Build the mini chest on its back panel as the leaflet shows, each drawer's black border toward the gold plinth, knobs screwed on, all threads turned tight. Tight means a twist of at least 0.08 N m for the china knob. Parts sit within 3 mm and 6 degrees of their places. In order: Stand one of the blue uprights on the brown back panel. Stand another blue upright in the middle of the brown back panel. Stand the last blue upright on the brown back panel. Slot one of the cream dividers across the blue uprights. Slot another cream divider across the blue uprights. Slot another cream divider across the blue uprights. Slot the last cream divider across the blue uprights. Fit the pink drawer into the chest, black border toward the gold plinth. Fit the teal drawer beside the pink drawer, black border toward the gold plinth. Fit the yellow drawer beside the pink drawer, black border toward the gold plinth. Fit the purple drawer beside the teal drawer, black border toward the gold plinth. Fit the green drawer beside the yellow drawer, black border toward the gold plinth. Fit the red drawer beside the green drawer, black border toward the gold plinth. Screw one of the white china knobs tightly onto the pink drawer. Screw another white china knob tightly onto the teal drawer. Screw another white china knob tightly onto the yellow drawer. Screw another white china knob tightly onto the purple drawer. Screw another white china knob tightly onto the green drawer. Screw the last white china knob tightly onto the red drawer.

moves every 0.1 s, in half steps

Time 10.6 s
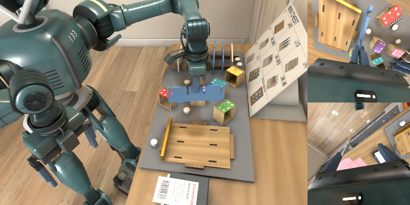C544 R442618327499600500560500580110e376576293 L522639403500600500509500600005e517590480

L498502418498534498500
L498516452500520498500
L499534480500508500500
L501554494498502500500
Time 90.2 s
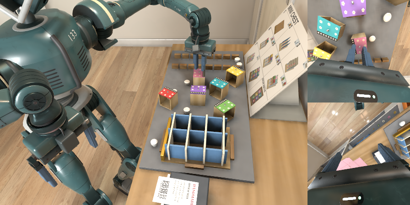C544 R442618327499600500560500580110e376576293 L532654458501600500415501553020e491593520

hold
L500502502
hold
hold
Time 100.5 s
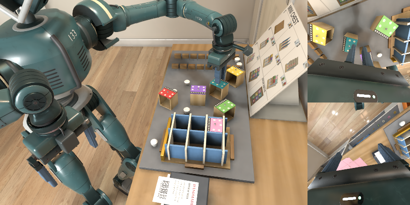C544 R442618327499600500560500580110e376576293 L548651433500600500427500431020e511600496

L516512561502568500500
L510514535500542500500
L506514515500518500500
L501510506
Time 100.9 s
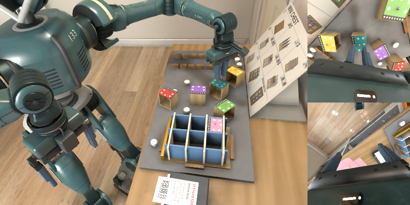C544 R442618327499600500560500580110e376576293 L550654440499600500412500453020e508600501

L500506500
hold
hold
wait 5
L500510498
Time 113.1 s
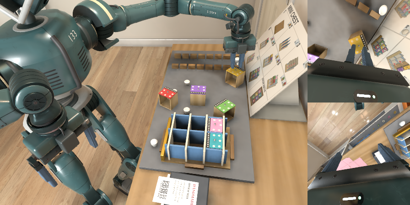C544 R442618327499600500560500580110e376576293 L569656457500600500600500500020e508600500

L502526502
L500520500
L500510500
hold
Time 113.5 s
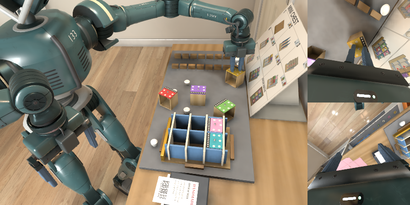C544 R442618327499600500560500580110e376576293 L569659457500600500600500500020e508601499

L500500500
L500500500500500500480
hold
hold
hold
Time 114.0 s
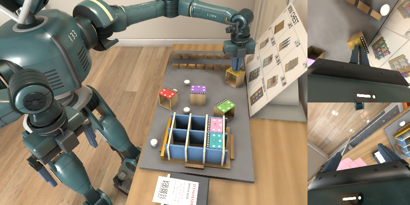C544 R442618327499600500560500580110e376576293 L569659457500600500600500500004e508601499

hold
hold
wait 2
L500490500
L500476500
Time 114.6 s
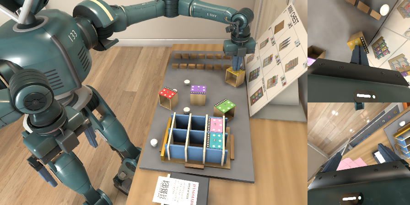C544 R442618327499600500560500580110e376576293 L569658457500600500600500500003e508601499

L500446500
L500418500
L500406500
L498410500500502500500e507474493
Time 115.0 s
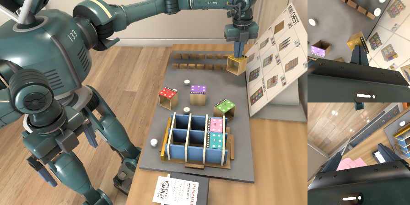C544 R442618327499600500560500580110e376576293 L569641457500600500600500500003e509598499

L496436497500508500500e505480493
L493464489500516500500e503488496
L483486474500538500500
L473496459498562500500
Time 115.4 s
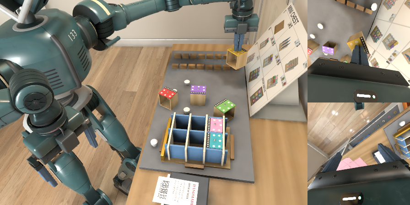C544 R442618327499600500560500580110e376576293 L567634454500600500599500485003e509595498

L463500448498582500500
L458500441498594500500
L456500439498600502500
L456500439500600502500
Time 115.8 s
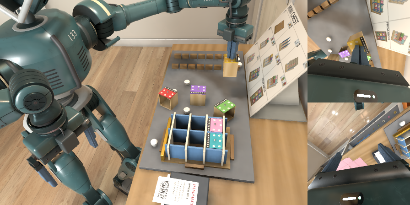C544 R442618327499600500560500580110e376576293 L558633440498600499560500420003e511595496

L456500437500600502500
L456500437498600502500
L456500439498600502500e514496470
L456500441500600502500
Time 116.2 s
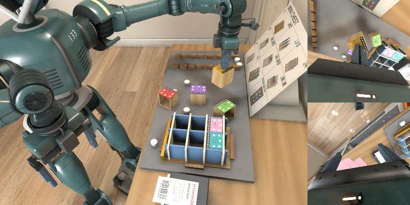C544 R442618327499600500560500580110e376576293 L548634426496600501488501401003e514596489

L456498439500600502500
L456500439500600502500
L456500441502600502500
L456500441502600500500
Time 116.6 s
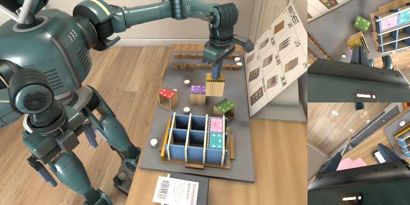C544 R442618327499600500560500580110e376576293 L539634413496600506423501436003e517596480

L458500439502600500500e512482454
Re498496500 L458500439502600500500e510476452
L458498439502598500500e508484449
L458500439502598500500e506486449
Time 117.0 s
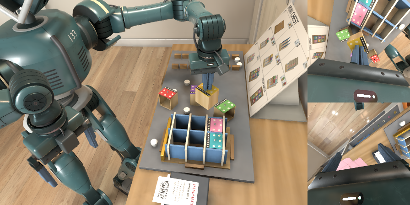C544 R442618327499600500560500580110e376576293 L530634400502600508400501506003e519593469

L460502439502600500500e504478449
L460504441502596498500e502486449
L467508450500582498500e501498458
L475512461500564500500e500504468
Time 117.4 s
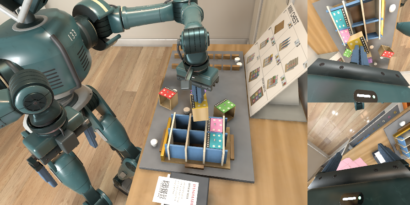C544 R442618327499600500560500580110e376575293 L522635388507600506425501567003e520590459

L485512476500538500500e499504480
L493514491500516500500e499502494
L498510498e500504500
L500510500
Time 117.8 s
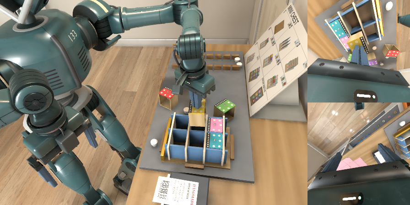C544 R442618327499600500560500580110e376575293 L520637385508600505434501575003e520591456

L500512500500500500500
L500512500
hold
L500502500
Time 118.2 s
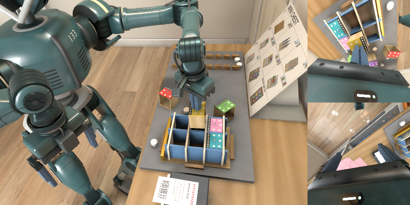C544 R442618327499600500560500580110e376575293 L520639385508600505434501575003e520592456

L500502500
hold
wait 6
L500502500
hold
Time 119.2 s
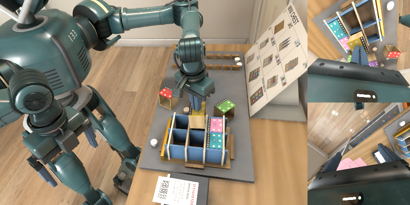C544 R442618327499600500560500580110e376575293 L520640385508600505434501575003e520592456

L500502500
L500504500
L500506500
L500506498
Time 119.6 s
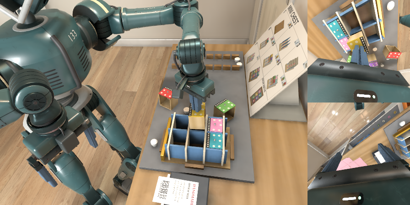C544 R442618327499600500560500580110e376575293 L520641385508600506434501575003e520592456

L498506498
L498506498
L500508500
L502508502499500504500
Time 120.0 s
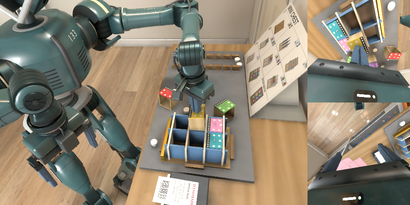C544 R442618327499600500560500580110e376575293 L520642385508600506434501575003e520593456

L504508503495500507500
L504504501
hold
hold
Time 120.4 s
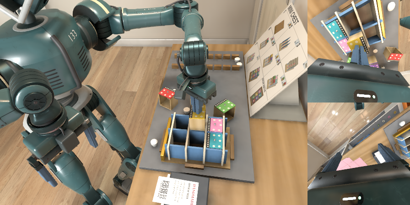C544 R442618327499600500560500580110e376575293 L521643385505600503434501575003e520594458

L500504500500500502500
L502512502499500504500
L502528502497500504500
L502542502497500504500
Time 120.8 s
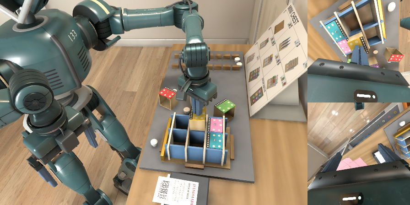C544 R442618327499600500560500580110e376575293 L521646386503600502434500575003e520596459

L502552502
L502552502
L500540500
L500526500500500500517
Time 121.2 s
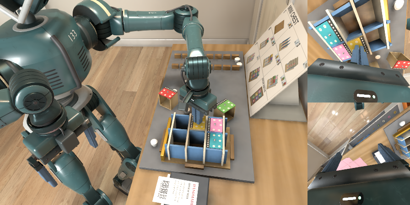C544 R442618327499600500560500580110e376575293 L521656386502600502434500575003e520601459

hold
hold
hold
hold
hold
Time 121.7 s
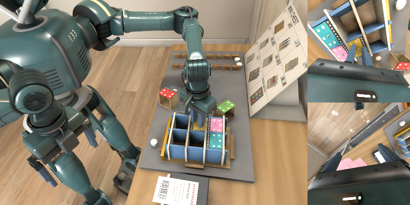C544 R442618327499600500560500580110e376575293 L521658386501600502434500575020e519601459

L500488500
L500476502
L501466504
L501462510500496500500
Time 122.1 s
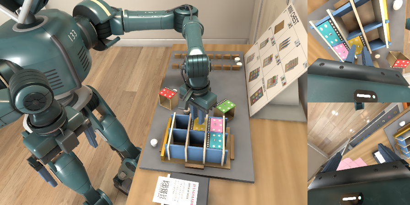C544 R442618327499600500560500580110e376575293 L521654386502600501434500575020e520599460

L504474532500488500500
L507492558500478502500
L513500587498466502500
L516502607498458500500
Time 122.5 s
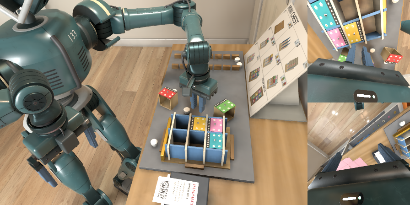C544 R442618327499600501560500580110e376575293 L523650398501600501423500564020e519598472

L517502617498456500500
L517502615500456502500
L515502605500458502500
L513506589500466502500
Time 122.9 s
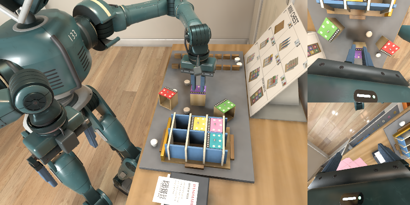C544 R442618327499600501560500580110e376575293 L526650423501600500406500535020e511597495

L509512557500478500500
L504518528500488500500
L501516510
L501510504
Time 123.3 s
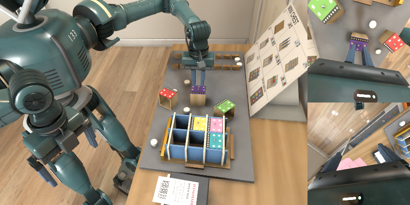C544 R442618327499600500560500580110e376575293 L527653431500600500403500524020e507598503

hold
hold
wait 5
L502504500
L502510500
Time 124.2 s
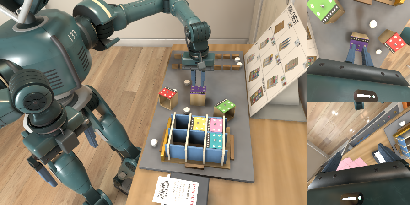C544 R442618327499600500560500580110e376575293 L527654431500600500403500525020e507598503

L500520500
L500526500
L500522500
L500514500
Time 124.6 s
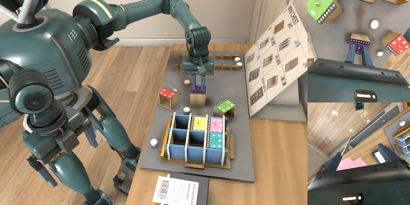C544 R442618327499600500560500580110e376575293 L528659431500600500403500525020e507599502

hold
hold
L500500500500500500480
hold
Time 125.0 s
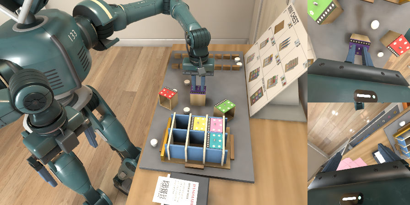C544 R442618327499600500560500580110e376575293 L527659431500600500403500525017e507599502

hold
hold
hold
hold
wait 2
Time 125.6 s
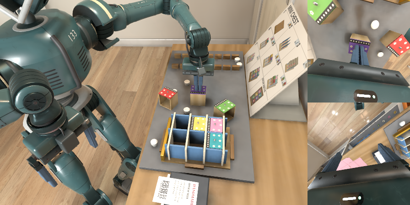C544 R442618327499600500560500580110e376575293 L527659431500600500403500525003e507599502

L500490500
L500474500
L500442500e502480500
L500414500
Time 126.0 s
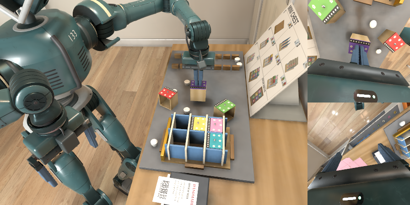C544 R442618327499600500560500580110e376575293 L528650431500600500403500525003e507597503

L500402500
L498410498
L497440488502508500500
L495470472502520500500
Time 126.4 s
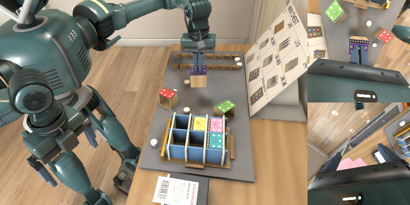C544 R442618327499600500560500580110e376575293 L527635430501600500404500527005e508593501

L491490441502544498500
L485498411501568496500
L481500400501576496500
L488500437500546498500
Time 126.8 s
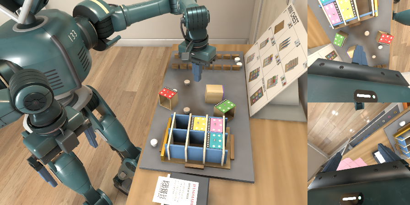C544 R442618327499600500560500580110e376575293 L524633413503600501425501566000e515593485

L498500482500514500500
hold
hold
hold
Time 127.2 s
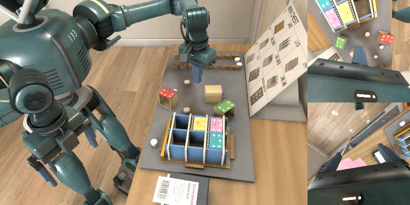C544 R442618327499600500560500580110e376575293 L524633411503600501429501570000e516593483

L502500502498502502540
L507500505497508504540
L518500512491518511540
L527500519484528518540
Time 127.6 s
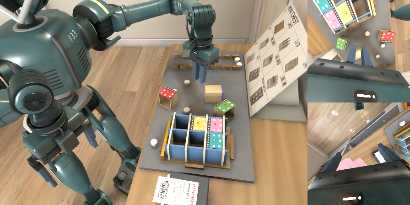C544 R442618327499600500560500580110e376576293 L527633413496600496436500577021e515593485

L536500526481538525540
L540500529482544531540
L542504533482548535500
L543512535484550536500
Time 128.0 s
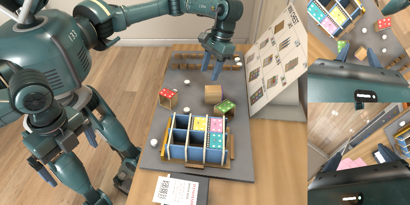C544 R442618327499600500560500580110e376576293 L535634420469594488465500594057e514596489

L543526537489548538500
L541540539493546537500
L535544534498540529500e517510441
L525540525501532522500e517490441
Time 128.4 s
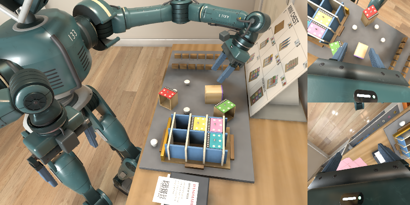C544 R442618327499600500560500580110e376575293 L543642427443582497496500600066e517599479

L523536521501528520500e514472438
L523542521502522516500e512478436
L521550520502518512500e508492434
L514552512501512508500e501508447
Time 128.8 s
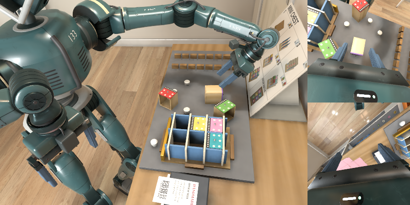C544 R442618327499600500560500580110e376576293 L547652432434574507511500599066e520596465

L507544505e500514470
L502530502
L500516500
L500508500
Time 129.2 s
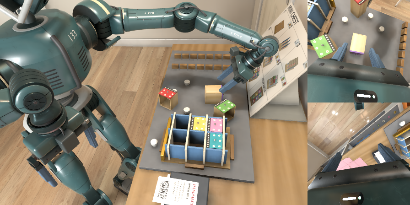C544 R442618327499600500560500580110e376575293 L548658432433574508512500599066e520598460

L500502500
hold
hold
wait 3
L498504500
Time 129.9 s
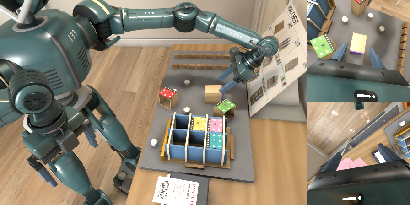C544 R442618327499600500560500580110e376575293 L548658432433574508512500599066e520598460

L496510499
L492522499
L486532500
L484536502
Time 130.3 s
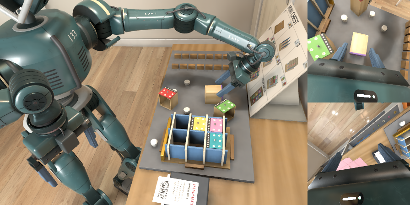C544 R442618327499600500560500580110e376575293 L545663432433574508512500599066e520600462

L486534502
L490524501
L494514499500498498500
hold
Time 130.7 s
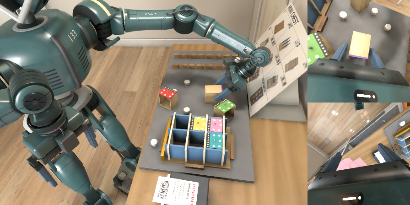C544 R442618327499600500560500580110e376575293 L544668432434575507511500599066e519602464

L500502500500500500500
L500500500
L500500500500500500471
hold
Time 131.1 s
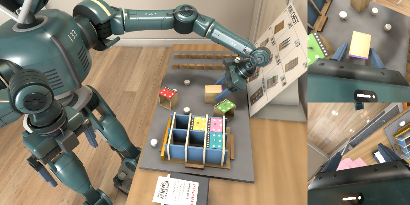C544 R442618327499600500560500580110e376575293 L544668432434575508511500599061e519602464

hold
hold
hold
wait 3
L500496500
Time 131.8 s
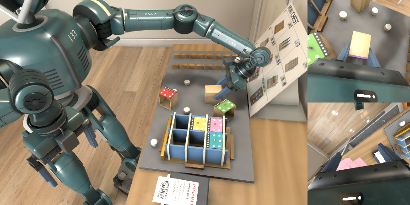C544 R442618327499600500560500580110e376575293 L544668432434575507511500599048e519602464

L500490500
L500480500499502496500
L500472502499504492500
L499468504497508478500
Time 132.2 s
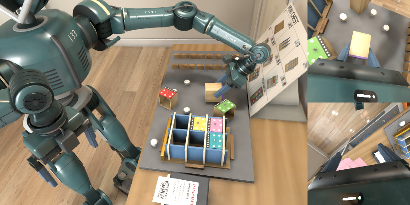C544 R442618327499600500560500580110e376575293 L544664432436577508513500599048e519599467

L499468506495514464500
L497474508490518455500
L499484510488520449500
L500492512485520447500
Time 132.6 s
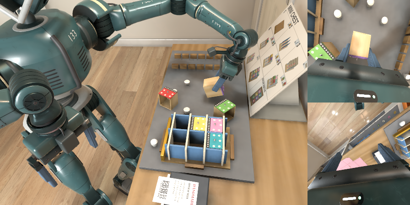C544 R442618327499600500560500580110e376575293 L543658434466594509525500597048e516590485

L497496510483522448500
L497500510481522448500
L497500510479522448500
L497500510475522449500
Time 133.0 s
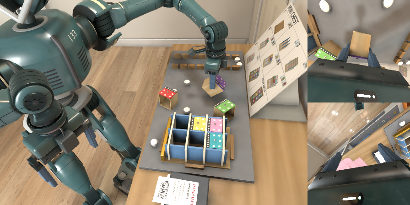C544 R442618327499600501560500580110e376575293 L543658436506600498541499591048e506591503

L497502510473522449500
L498502512472522451500
L500502512470522453500
L500504512468522456500e415524563
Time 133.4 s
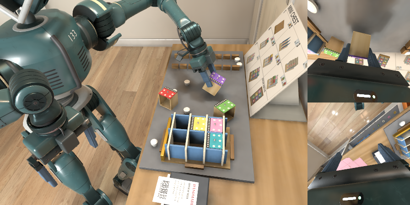C544 R442618327499600501560500580110e376575293 L543658439540588474555500583048e491595520

L499504510468520458500e418524555
L501506508474516467500
L499512506483512478500
L501518504491506489500
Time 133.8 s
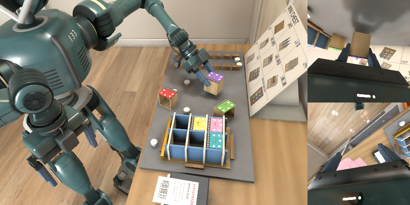C544 R442618327499600500560500580110e376575293 L543660440555569453565500576048e478599528

L500522502
L500522500500500498500
L500520500
L500518500
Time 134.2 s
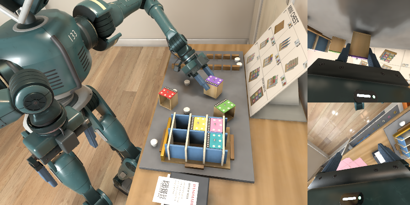C544 R442618327499600500560500580110e376576293 L543665440556567451566500575048e479600528

L500514500
L500508500
hold
L500502500
